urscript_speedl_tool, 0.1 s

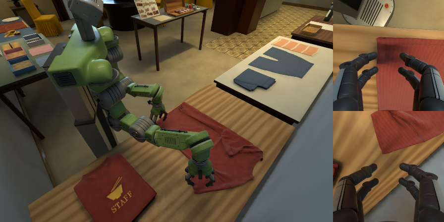R 134 718 279, 11 99 -11, 99 -13 -11, 45, tips 19 -31 147, 18 31 147, -18 31 147, -18 -31 147. L -68 825 722, 0 100 0, 71 0 70, 45, tips 18 30 147, 18 -31 147, -18 -31 147, -18 30 147. Base. Camera 1694, -1 71 70, 100 2 0

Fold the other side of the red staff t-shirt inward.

speedl(in_tool([0.084, 0.006, 0.144, 0.20, 0.22, -0.46]), a=5) # right
rq_move(163) # right
set_thumb([0.000, 0.000, 0.000]) # right
set_index([0.000, 0.000, 0.000]) # right
set_middle([0.000, 0.000, 0.000]) # right
set_ring([0.000, 0.000, 0.000]) # right
speedl(in_tool([0.016, -0.018, 0.014, 0.00, 0.00, 0.00]), a=5) # left
rq_move(166) # left
set_thumb([0.000, 0.000, 0.000]) # left
set_index([0.000, 0.011, 0.000]) # left
set_middle([0.000, 0.011, 0.000]) # left
set_ring([0.000, 0.000, 0.000]) # left
set_base([0.000, 0.000, 0.00])
